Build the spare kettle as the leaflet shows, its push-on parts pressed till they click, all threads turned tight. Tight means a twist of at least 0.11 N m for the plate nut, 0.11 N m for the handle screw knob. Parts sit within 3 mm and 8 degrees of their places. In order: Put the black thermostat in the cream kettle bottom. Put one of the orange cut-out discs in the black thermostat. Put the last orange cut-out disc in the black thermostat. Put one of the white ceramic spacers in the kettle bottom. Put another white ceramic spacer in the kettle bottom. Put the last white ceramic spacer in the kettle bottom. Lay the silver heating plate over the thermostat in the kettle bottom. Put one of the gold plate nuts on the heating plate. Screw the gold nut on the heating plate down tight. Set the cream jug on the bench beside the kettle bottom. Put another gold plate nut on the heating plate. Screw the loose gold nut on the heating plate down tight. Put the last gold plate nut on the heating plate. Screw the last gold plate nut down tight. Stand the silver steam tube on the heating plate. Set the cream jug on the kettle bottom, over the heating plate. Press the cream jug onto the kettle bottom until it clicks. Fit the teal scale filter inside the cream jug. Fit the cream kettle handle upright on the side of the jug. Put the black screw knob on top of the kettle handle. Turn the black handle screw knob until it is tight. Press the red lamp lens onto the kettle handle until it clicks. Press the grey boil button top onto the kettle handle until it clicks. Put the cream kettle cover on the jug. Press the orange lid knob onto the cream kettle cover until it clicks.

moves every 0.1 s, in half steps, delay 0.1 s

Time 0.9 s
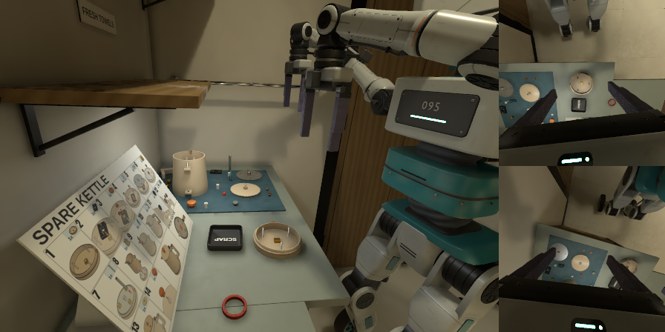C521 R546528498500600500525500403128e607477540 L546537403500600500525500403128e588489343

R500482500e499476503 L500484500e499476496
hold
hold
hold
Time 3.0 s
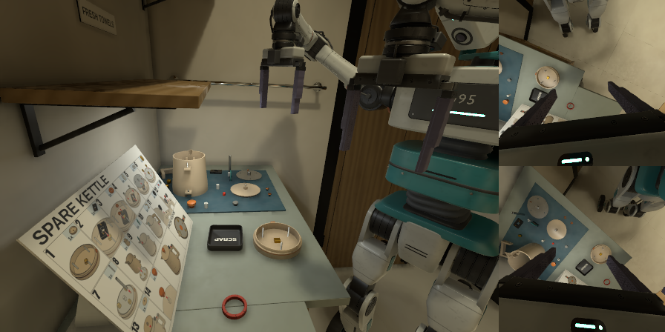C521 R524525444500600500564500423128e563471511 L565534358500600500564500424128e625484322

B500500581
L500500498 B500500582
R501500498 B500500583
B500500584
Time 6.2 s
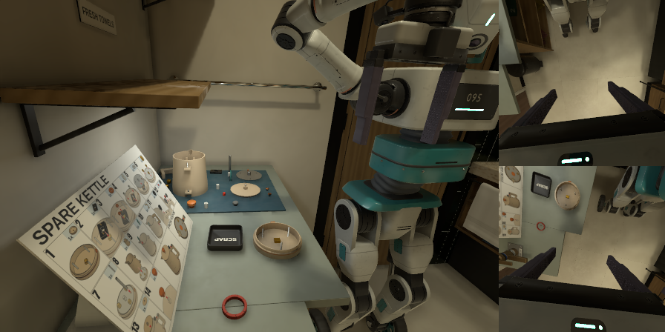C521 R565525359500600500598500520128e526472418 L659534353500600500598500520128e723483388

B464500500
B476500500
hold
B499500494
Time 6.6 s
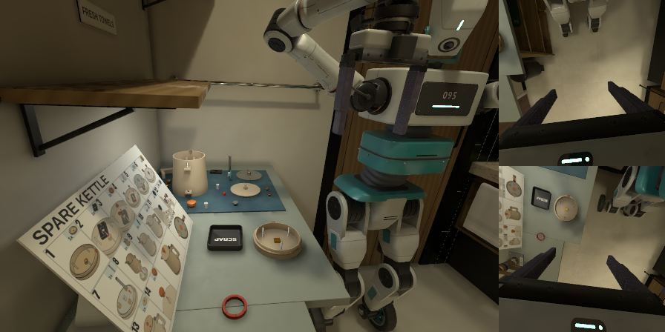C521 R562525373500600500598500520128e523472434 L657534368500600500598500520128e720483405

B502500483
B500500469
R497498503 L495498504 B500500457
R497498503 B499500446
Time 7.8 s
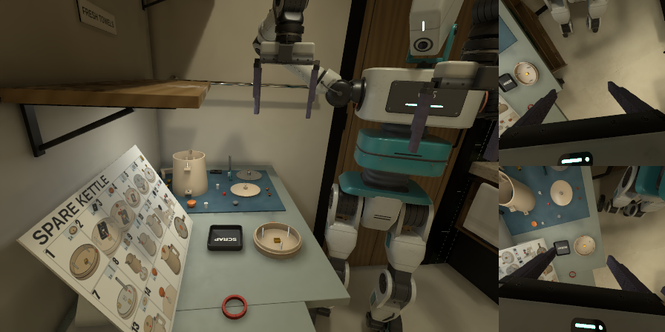C521 R523525422500600500596500472128e517472493 L604534374500600500596500472128e680484379

L501500498 B500500454
B500500466
R501500498 B500500479
L501500498 B500500491
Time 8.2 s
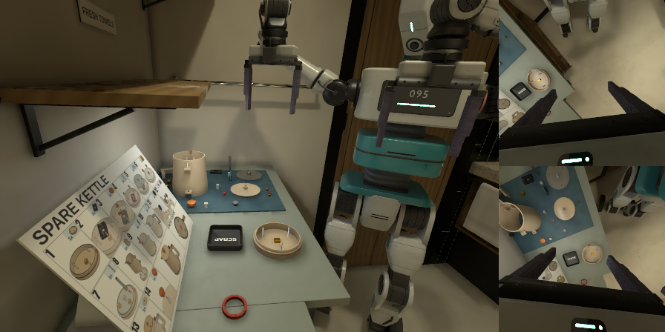C521 R517525438500600500592500460128e520472511 L591534380500600500592500460128e665483375

R502500497 L504500498
hold
L500500500
hold
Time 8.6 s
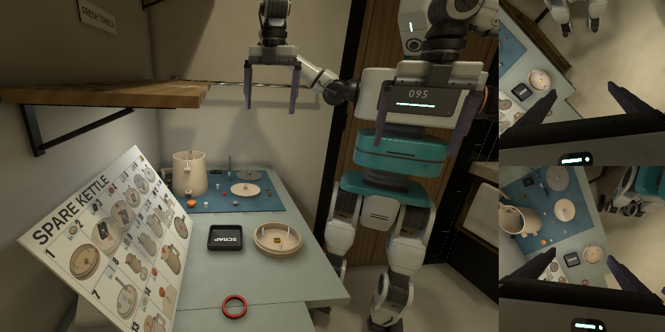C521 R517525439500600500591500460128e521472512 L591534380500600500591500460128e664483374

hold
hold
E498499
E481488
E452468
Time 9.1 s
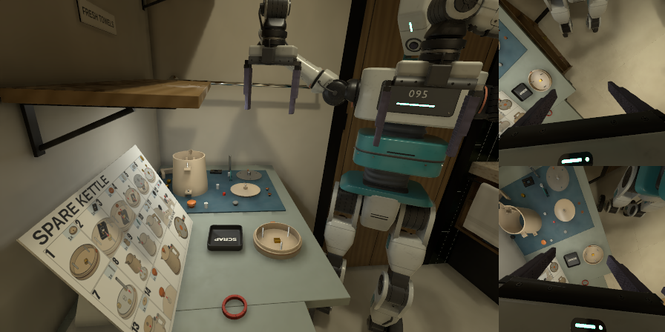C521 R517525439500600500591500460128e521472512 L591534380500600500591500460128e664484374

E419447
E396432
E390428
E405437
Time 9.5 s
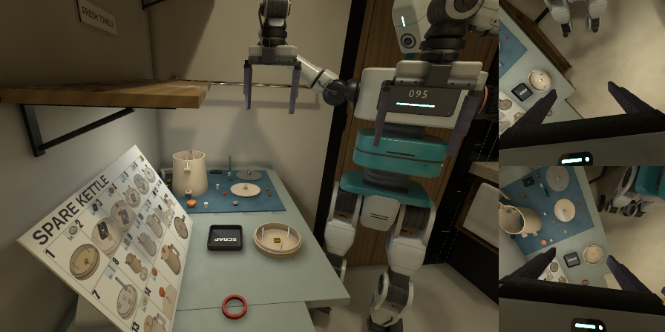C521 R517525439500600500591500460128e521472512 L591534380500600500591500460128e664484374

E436458
hold
hold
hold
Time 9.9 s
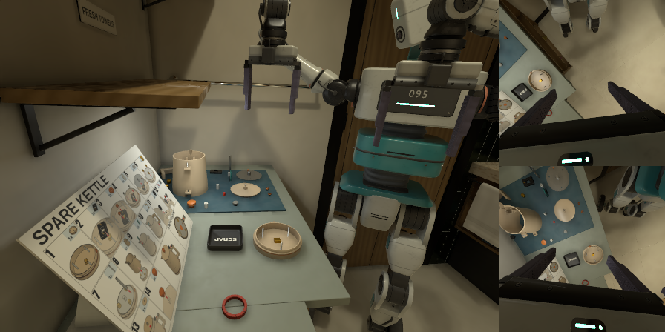C521 R517525439500600500591500460128e521472512 L591534380500600500591500460128e664484374

hold
hold
hold
R500488500
R500476502500500500460
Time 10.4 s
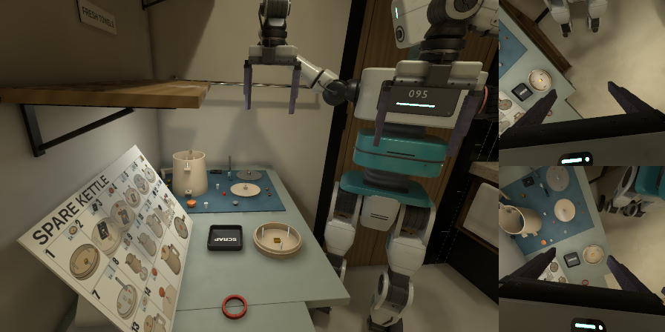C521 R517525439500600500591500460128e521472512 L591534380500600500591500460128e664484374

R502474508502500496460
R507482516506500490460
R512510531509500482460
R514538549513498475460e487532521
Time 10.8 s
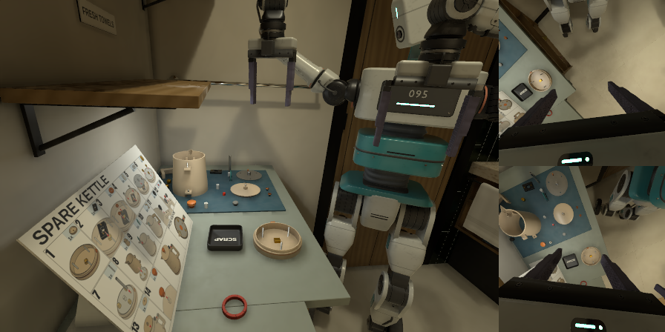C521 R518520441505600503591496459089e522470512 L591534380500600500591500460128e664484374

R517562569517496469460e496528532
R520576579518496465460e504520536
R514586579517506469460e502534540
R506592574515516477500e500546544
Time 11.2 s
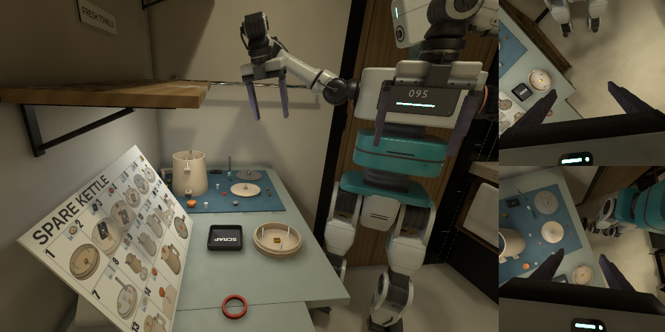C521 R522534456529595514589479459088e520476518 L591534380500600500591500460128e664483374

R497594564514528491500e512526545
R491594557512540505462e528494543
R487596555513546511500e534476534
R483600557512550509500
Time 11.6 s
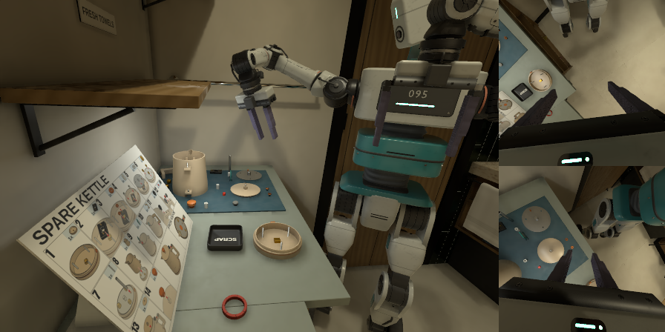C521 R521555470537592514575479437048e523482528 L591534380500600500591500460128e664484374

R471598561514552507500
R461592566514552507500
R449582571512546507500
R440572575508538508500
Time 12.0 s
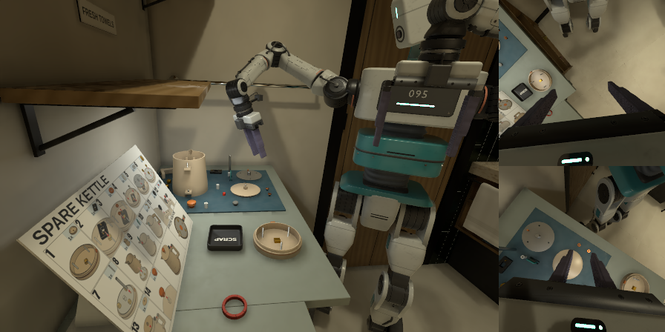C521 R514576483536593509546490412044e528478532 L591534380500600500591500460128e664484374

R432562575506528508500
R426554576502520508500
R420546576502518508500
R414538578502518508500
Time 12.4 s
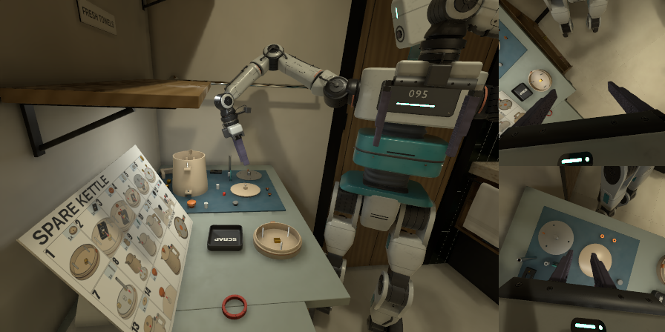C521 R499589500534594504527495404044e526481532 L591534380500600500591500460128e664484374

R412532576502518508500
R410530577502518508500
R412530574502518508500
R413530572504516508500
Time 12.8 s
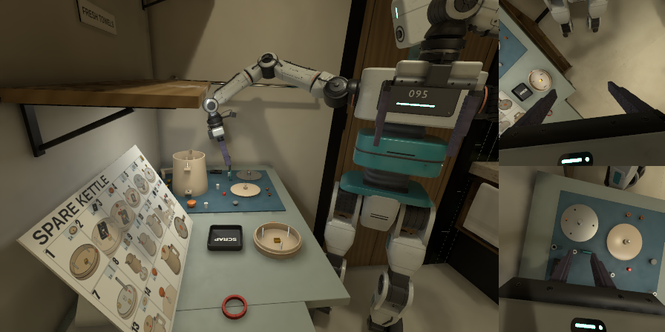C521 R480596517529596501513497401044e522489531 L591534380500600500591500460128e664484374

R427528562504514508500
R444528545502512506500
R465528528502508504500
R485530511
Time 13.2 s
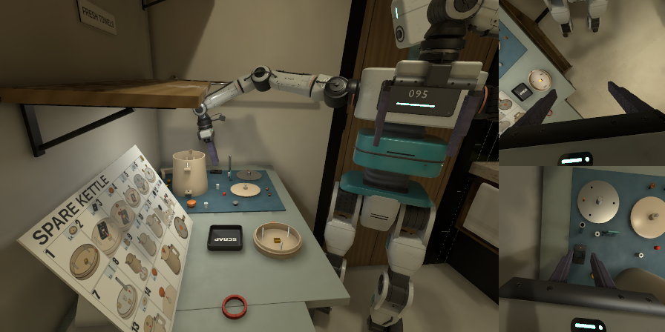C521 R465603530526597500503499400044e516502526 L591534380500600500591500460128e664484374

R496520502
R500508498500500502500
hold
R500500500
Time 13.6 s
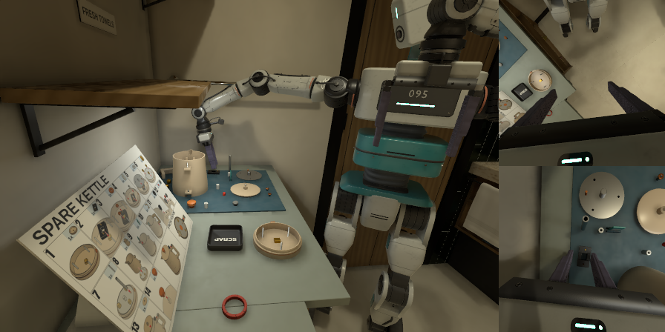C521 R464606530525597500502500400044e514507524 L591534380500600500591500460128e664484374

hold
hold
R498490500500500504500
R496480498500500510500
R492474492499500516500
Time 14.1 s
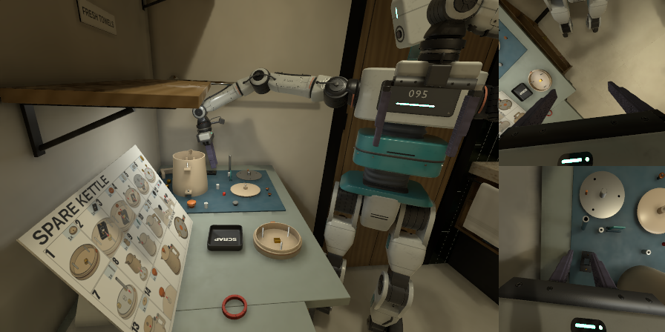C521 R464605530522597501502500400044e515505525 L591534380500600500591500460128e664484374

R489476487499500520500
R487498485499498522500
R487522485499498524500
R492530490499500518500
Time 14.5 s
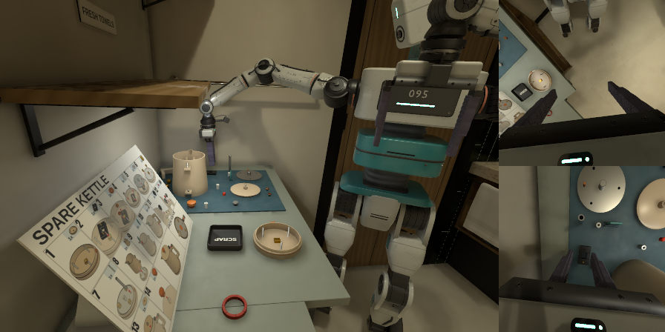C521 R462603527507600500503500400044e519495530 L591534380500600500591500460128e664484374

R496524498498500510500
hold
R500504500
hold
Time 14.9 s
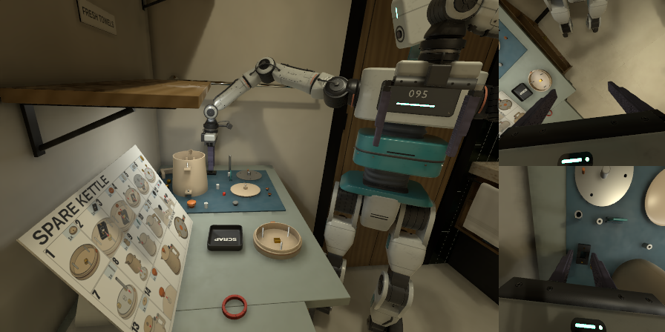C521 R461607527500600500503500400044e520494531 L591534380500600500591500460128e664484374

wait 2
R496510494
R492518492502500502500
R494520494
R498518498
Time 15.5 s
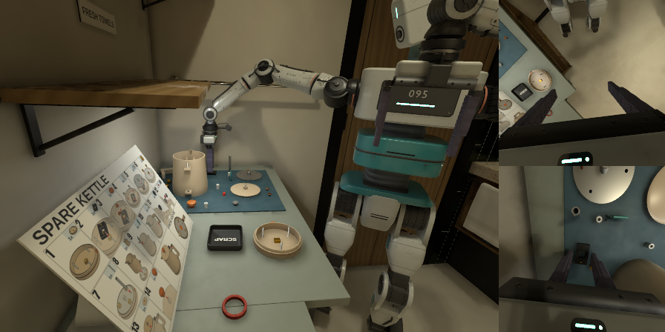C521 R460609526500600500503500400044e519495530 L591534380500600500591500460128e664484374

R500518500
R500518500
R500514500
R500506500500500500460
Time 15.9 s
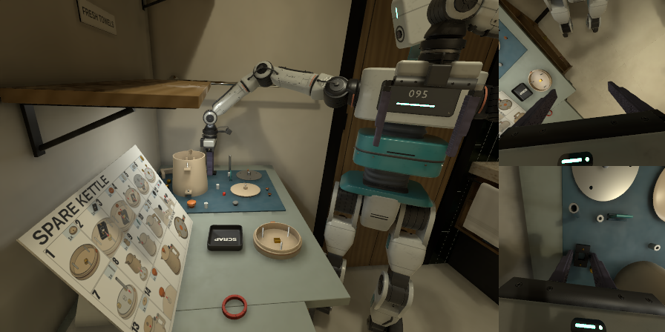C521 R460613526500600500503500400044e518498529 L591534380500600500591500460128e664484374

R498500502500500500460
R498500500500500500460
R500500500
R502500500500500500490
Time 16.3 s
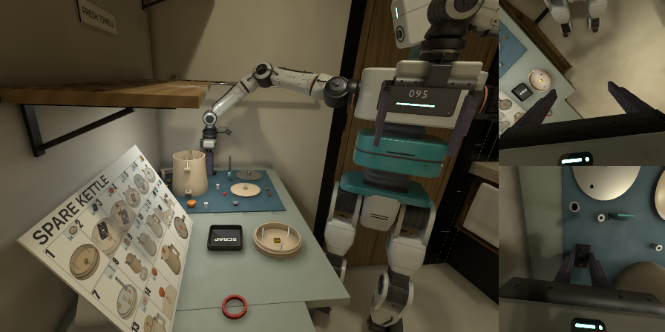C521 R459614526499600501503501400034e518499529 L591534380500600500591500460128e664484374

R500500500500500500490
R500498500500500500490
R500488500
R502470498
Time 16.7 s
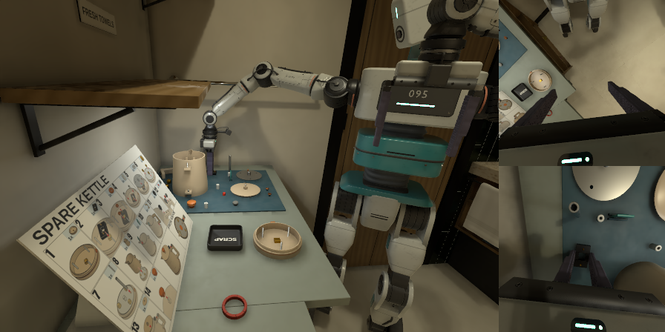C521 R460613526500600500503500400033e518498529 L591534380500600500591500460128e664484374

R506448490500498500500
R515432475
R529440446500498498500
R544462420
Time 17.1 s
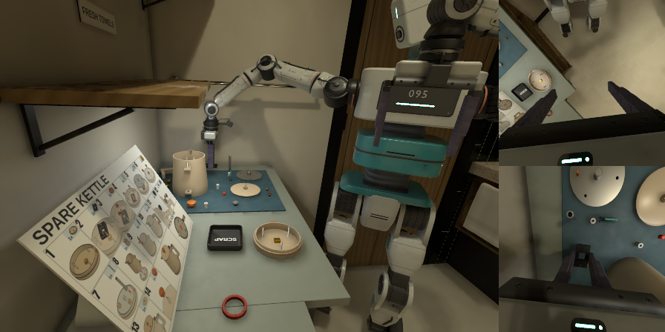C521 R462601522499600501504501400033e521491531 L591534380500600500591500460128e664484374

R553482401498498498500e507458486
R559494393498498500500e501466478
R561498389498498500500
R563500389498496498500
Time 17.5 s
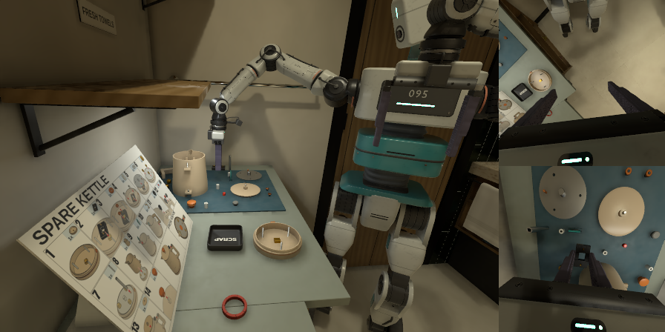C521 R474598500499600501506501400033e523482528 L591534380500600500591500460128e664483374

R563498391
R565500391
R565498391
R565500391
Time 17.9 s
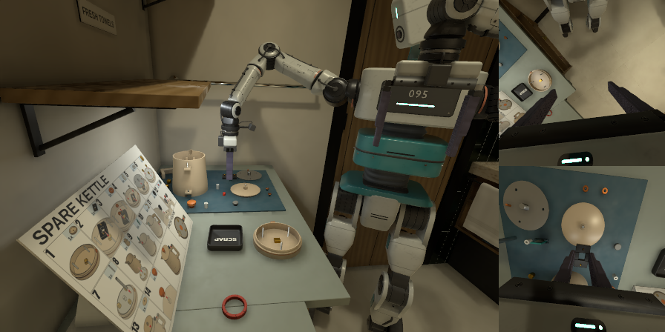C521 R488598476500600500507500400033e521481523 L591534380500600500591500460128e664484374

R563500391498498500500
R563500393
R554498407
R542498422
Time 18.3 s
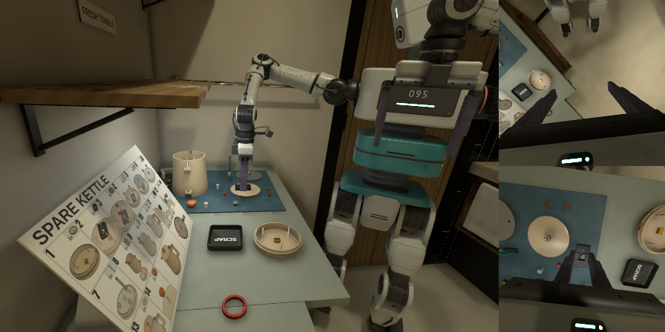C521 R501597453500600501508501400033e514491518 L591534380500600500591500460128e664484374

R537498430
R535500430e499678472
R538500426500500500500e507658440
R544498418
